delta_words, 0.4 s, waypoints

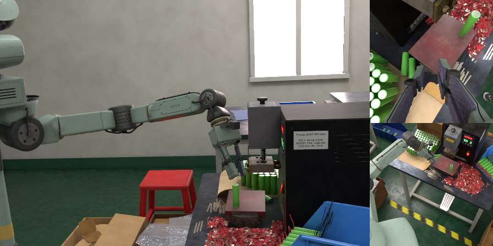R 137 427 1260, 24 84 -49, -89 -2 -46, 24. Camera 529, -1 21 98, 100 6 0

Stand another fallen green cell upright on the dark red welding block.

R right 38 down 35 away 27 tipaway 26 ccw 3 tipleft 13
